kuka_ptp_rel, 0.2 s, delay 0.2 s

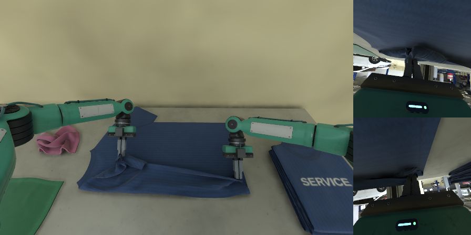R joints 70 43 -101 91 113 -100 48, 414 -254 840, -79 0 -62, 0 -100 0, 3. L joints 77 33 -108 73 120 -104 38, 504 243 858, -79 1 -61, -1 -100 0, 3. Torso joints 677. Base. Head 0 46. Camera 137 0 1469, 69 0 -72, 0 -100 0

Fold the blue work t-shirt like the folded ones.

R: PTP_REL {A1 -0.65, A2 -1.03, A3 -0.33, A4 -2.08, A5 0.19, A6 -0.73, A7 -1.43}
R: GRIP(2.0)
L: PTP_REL {A1 -1.56, A2 -2.24, A3 -0.09, A4 -5.06, A5 0.04, A6 -1.14, A7 -2.39}
L: GRIP(1.8)
SET_torso({t1 1.5})
